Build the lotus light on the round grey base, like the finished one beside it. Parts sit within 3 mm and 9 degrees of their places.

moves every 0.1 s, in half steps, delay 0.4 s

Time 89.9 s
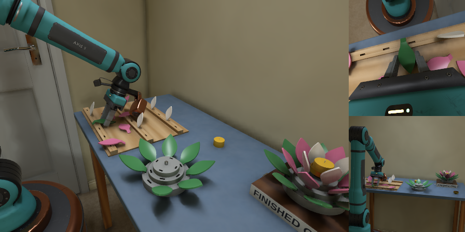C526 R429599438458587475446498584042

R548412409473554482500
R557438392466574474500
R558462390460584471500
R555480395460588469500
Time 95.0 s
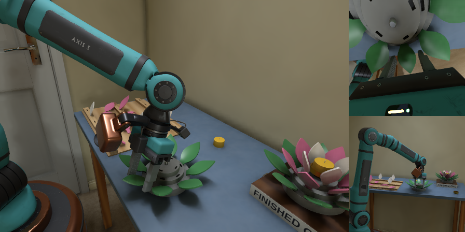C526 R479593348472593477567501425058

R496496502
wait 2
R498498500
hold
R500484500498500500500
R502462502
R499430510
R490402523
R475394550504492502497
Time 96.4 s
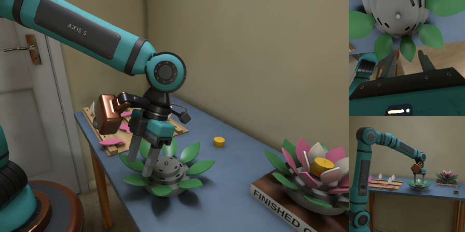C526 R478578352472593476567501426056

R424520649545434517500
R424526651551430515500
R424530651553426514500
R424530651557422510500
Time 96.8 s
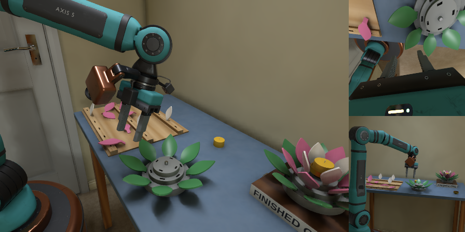C526 R468572374470594483583517448055

R424530651560420508500
R424530651560422504500
R424528651558424500500
R424528651556428496500
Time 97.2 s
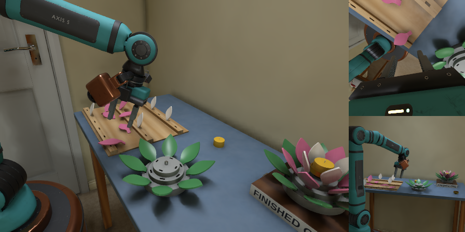C526 R455577400466594498594533496055

R424528649555434494500
R426528645551440493500
R429528638545450493500
R440522620535460492500
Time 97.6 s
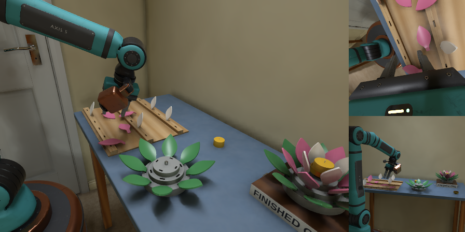C526 R442582426463592513583527549055

R452518593526474494500
R468510562516484495500
R484506531
hold
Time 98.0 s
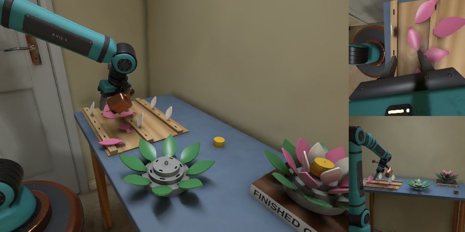C526 R430587450460589524563507578055

R498500502
hold
hold
R498514500
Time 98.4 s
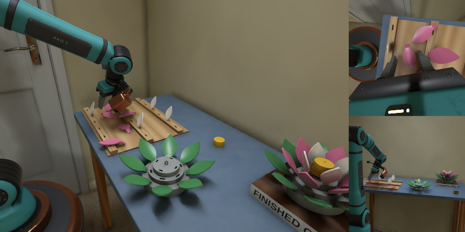C526 R426588458461588527557500582055

R500530500
R500546500
R500550500502500500500
R500544498
R498532498
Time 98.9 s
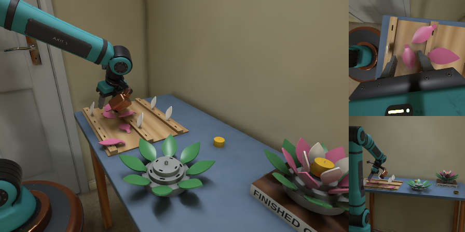C526 R426589459461588528557500582055

R498518498
hold
hold
hold
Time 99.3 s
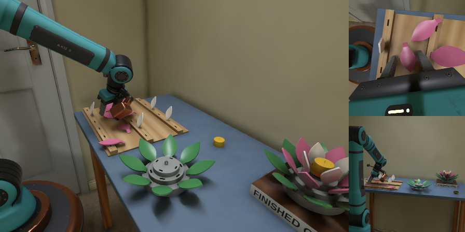C526 R426598459460587528557500582055

hold
R500498500500500500481
hold
hold
hold
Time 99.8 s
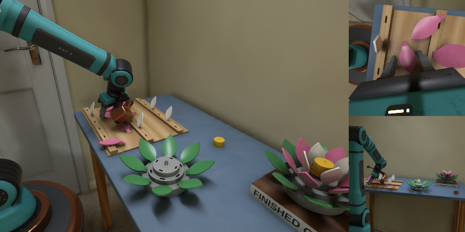C526 R426600458460587528557499582055

hold
hold
hold
hold
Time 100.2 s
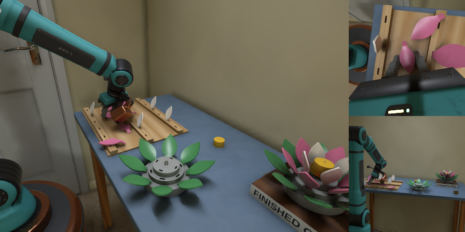C526 R427600459460587528557500582039

R498498498
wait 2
R500480498
R505458492
R520436471498500496500
R538424446494502494500
R562430416491502489500
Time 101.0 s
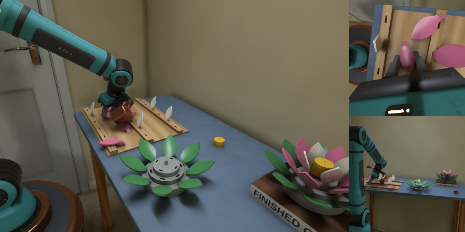C526 R427599458460587528557500582038

R579442395485502485500
R592458380481502479500
R597468372478502474500
R599472368474504470500
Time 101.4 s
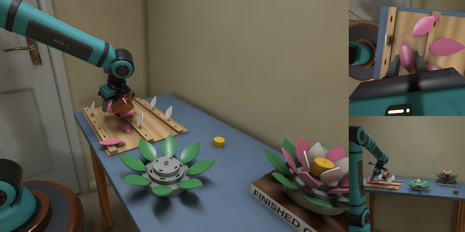C526 R432587451463589526558500582038

R599474366472504468500
R599472366470504464500
R601472366468504462500
R601470368467504460500
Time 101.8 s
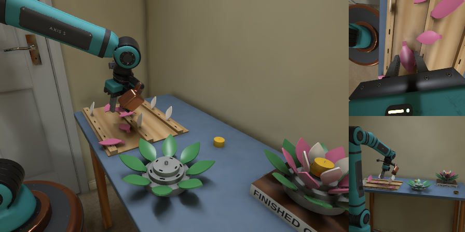C526 R449581429476596516559501581038

R601470368467504460500
R601468366469504460500
R603468367470504462500
R601470366472504464500
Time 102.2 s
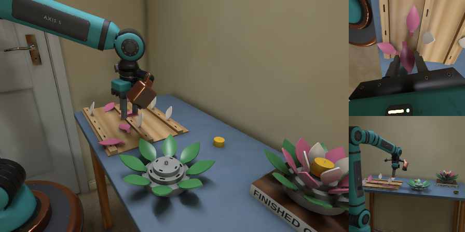C526 R466576406497600499562502579038

R601472368474502466500
R599478370476502468500
R597492372480502473500
R588518384483502479500
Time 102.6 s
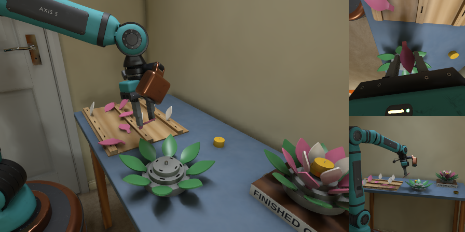C526 R484571383519597482564502577038

R575542399489502485500
R551556431493500491500
R527556462
R509538487
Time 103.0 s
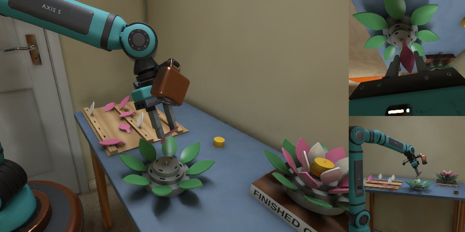C526 R501570361533590471566500576038

hold
hold
hold
R498498500500500498500
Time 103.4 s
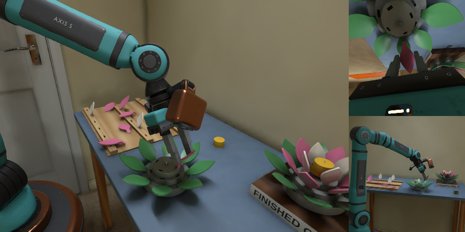C526 R508579352536588468566500575038

hold
hold
R496502502500502500500
R496508502500502502500
R496512502
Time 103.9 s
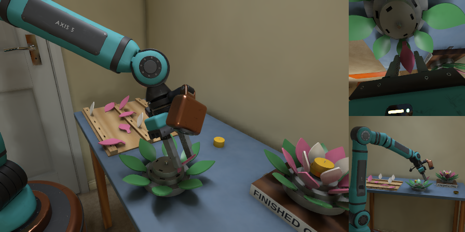C526 R508580352537587468566500575038

R496514502
R496512502
R496512502
R498514502
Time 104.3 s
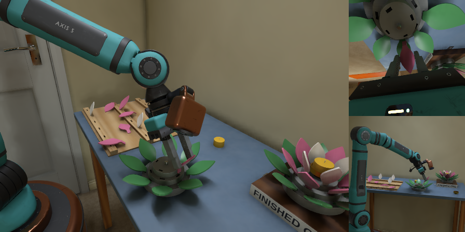C526 R508581352536587468566500575038

R498516502
R496518502
R494516502
R496510502
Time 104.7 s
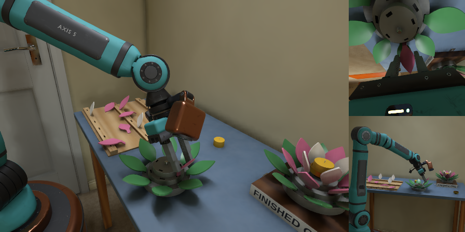C526 R507584353536587468566501575038

hold
hold
R498500500500500500516
hold
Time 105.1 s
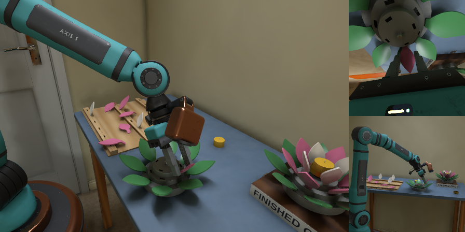C526 R507587353536587468566501575038

hold
hold
hold
hold
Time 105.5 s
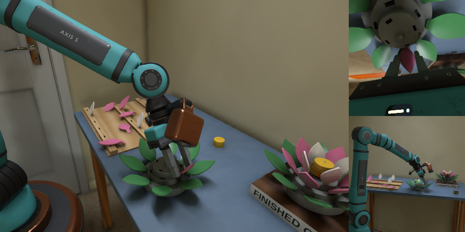C526 R507588353536587467566501575054

hold
hold
R498496502
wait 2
R494472504
R487446511
R471424538500496502500
R455422569500490506500
R439440606497480514500
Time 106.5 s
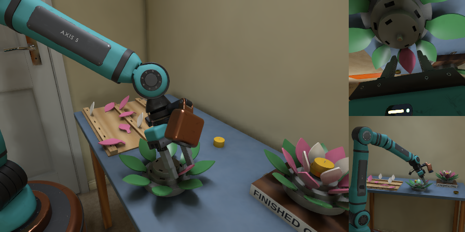C526 R507588353536587467566501575054

R429464632497472520500
R420488647496464526500
R416498653498458528500
R413504655500452530500
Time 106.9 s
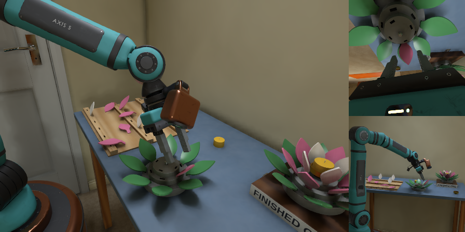C526 R502576361535588468564502577054

R413504655500448532500
R415506657502446532500
R415504657504444532500
R413504657506442532500
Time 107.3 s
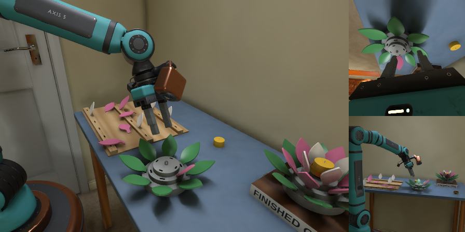C526 R489573386529592473544512589054

R413504655508440531500
R413504655510442529500
R413504655510444527500
R413504655512446525500
